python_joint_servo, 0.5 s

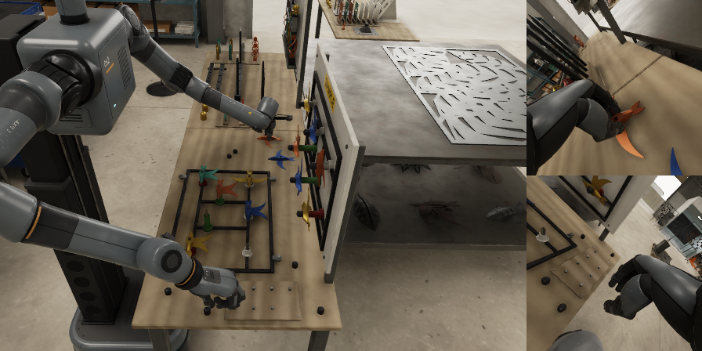R joints -31 90 -16 115 32 -13 47, 421 -442 131, 2 0 -100, 99 17 2, 26, tips 16 25 124, 25 68 125, 6 68 124, -13 40 66. L joints 22 33 -33 62 5 -83 113, 555 456 22, -1 3 -100, -1 -100 -3, 15, tips 17 -30 123, 25 -62 125, 6 -62 125, -13 -40 60. Torso joints 774. Base. Camera 486 -966 913, 3 79 -62, 100 -1 4
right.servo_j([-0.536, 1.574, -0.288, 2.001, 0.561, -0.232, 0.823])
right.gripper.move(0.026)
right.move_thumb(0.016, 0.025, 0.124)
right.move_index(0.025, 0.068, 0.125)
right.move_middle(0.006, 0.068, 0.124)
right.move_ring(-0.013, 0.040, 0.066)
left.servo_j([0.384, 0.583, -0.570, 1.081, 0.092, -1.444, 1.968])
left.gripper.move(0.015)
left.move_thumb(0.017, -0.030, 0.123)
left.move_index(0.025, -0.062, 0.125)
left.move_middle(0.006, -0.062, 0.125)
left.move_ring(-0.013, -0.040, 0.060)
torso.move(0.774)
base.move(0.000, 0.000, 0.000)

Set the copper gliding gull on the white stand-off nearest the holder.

right.servo_j([-0.532, 1.575, -0.292, 2.000, 0.562, -0.233, 0.822])
right.gripper.move(0.027)
right.move_index(0.026, 0.067, 0.125)
left.servo_j([0.206, 0.694, -0.641, 1.543, 0.020, -1.463, 1.808])
left.gripper.move(0.000)
left.move_thumb(0.018, -0.040, 0.121)
left.move_index(0.024, -0.057, 0.123)
left.move_middle(0.006, -0.056, 0.123)
left.move_ring(-0.013, -0.041, 0.058)
